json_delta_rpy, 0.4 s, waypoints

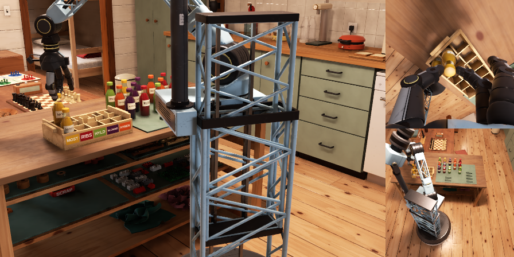R 481 576 1014, 6 -2 -100, 93 -36 7, 23, tips 0 -24 176, 30 94 176, 0 22 177, -30 94 176. Base. Camera -1354 562 1464, 90 -28 -33, -30 -96 0

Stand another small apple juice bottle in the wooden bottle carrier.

{"arm": {"position": {"x": 0.0, "y": 0.7, "z": -37.5}, "rotation": {"roll": 0.1, "pitch": 0.0, "yaw": 0.0}, "grip": 0.05, "thumb": {"thumb_x": 0.0, "thumb_y": 12.1, "thumb_z": -4.0}, "index": {"index_x": 0.0, "index_y": 0.1, "index_z": -0.1}, "middle": {"middle_x": 0.0, "middle_y": -18.0, "middle_z": -7.0}, "ring": {"ring_x": 0.0, "ring_y": 0.8, "ring_z": -0.2}}, "base": {"forward": 0.1, "left": 0.0, "turn_left": 0.0}}
